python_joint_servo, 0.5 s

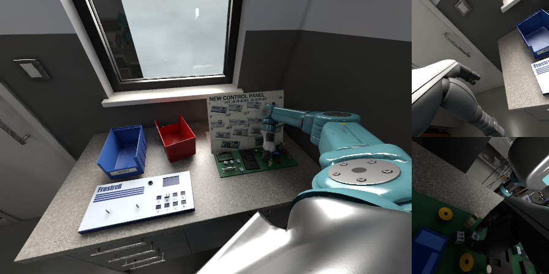R joints 49 71 -64 55 107 -101 -151, 292 -561 29, 0 0 -100, -64 77 0, 11, tips 15 29 125, 15 65 125, 7 44 74. L joints 72 65 -31 124 74 -104 45, 419 320 352, 0 0 -100, -100 0 0, 96, tips 15 12 123, 21 -106 124, 4 -106 125. Torso joints 411. Base. Head -37 41. Camera 105 -51 565, 60 -45 -66, -60 -80 0
right.servo_j([0.857, 1.244, -1.121, 0.952, 1.870, -1.768, -2.632])
right.gripper.move(0.011)
right.move_thumb(0.015, 0.029, 0.125)
right.move_index(0.015, 0.065, 0.125)
right.move_middle(0.007, 0.044, 0.074)
left.servo_j([1.258, 1.140, -0.550, 2.161, 1.289, -1.809, 0.785])
left.gripper.move(0.096)
left.move_thumb(0.015, 0.012, 0.123)
left.move_index(0.021, -0.106, 0.124)
left.move_middle(0.004, -0.106, 0.125)
torso.move(0.411)
base.move(0.000, 0.000, 0.000)
head.move(-0.643, 0.719)

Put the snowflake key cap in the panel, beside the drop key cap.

right.servo_j([0.858, 1.242, -1.122, 0.953, 1.864, -1.769, -2.637])
right.gripper.move(0.000)
right.move_thumb(0.015, 0.037, 0.125)
right.move_index(0.015, 0.058, 0.125)
